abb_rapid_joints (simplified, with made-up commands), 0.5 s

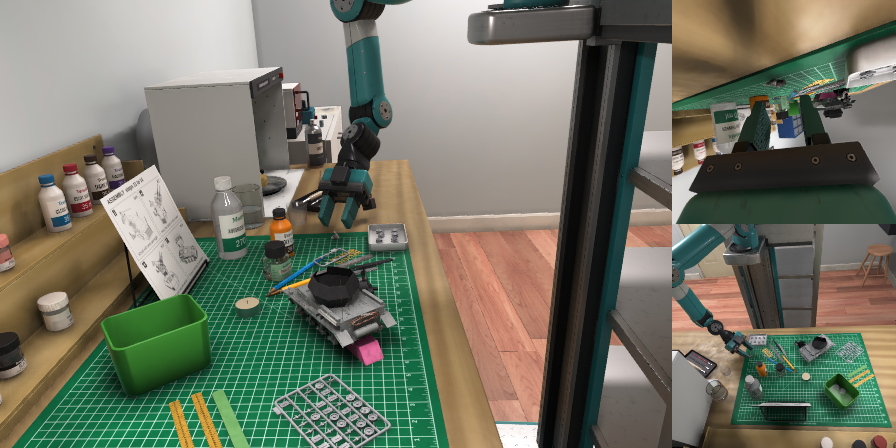R joints 34 93 101 -47 3 69, 565 -94 46, 24 73 -64, -95 31 0, 38. Torso joints 857. Camera 441 836 394, 12 -93 -36, -99 -11 -6
MoveAbsJ [34.4,92.9,101.3,-47.4,2.7,68.7], v10, fine, tool0;
g_MoveTo 38.5;
Set_torso [857.1];

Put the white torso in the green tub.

MoveAbsJ [33.0,96.0,97.5,-47.8,2.3,70.1], v50, fine, tool0;
g_MoveTo 31.0;
